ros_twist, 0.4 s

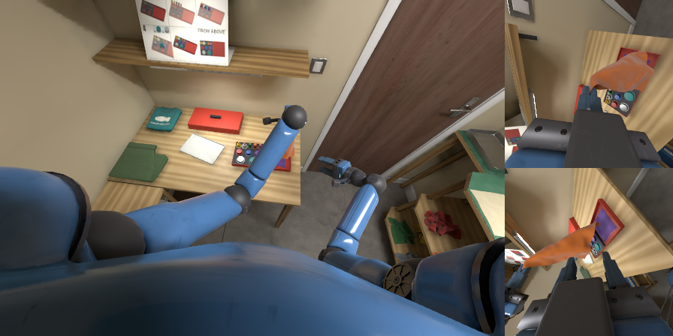R 554 -259 261, 61 61 -50, -36 -36 -86, 50. L 667 -66 406, 71 0 -71, -71 0 -71, 2. Base. Camera 98 9 936, 50 7 -86, 14 -99 0

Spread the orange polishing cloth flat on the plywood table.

right_twist: {linear: {x: 0.000, y: 0.000, z: 0.000}, angular: {x: 0.00, y: 0.00, z: 0.00}}
right_gripper: {position: 0.050}
left_twist: {linear: {x: 0.000, y: 0.000, z: 0.000}, angular: {x: 0.00, y: 0.00, z: 0.00}}
left_gripper: {position: 0.000}
cmd_vel: {linear: {x: 0.000, y: 0.000}, angular: {z: 0.000}}
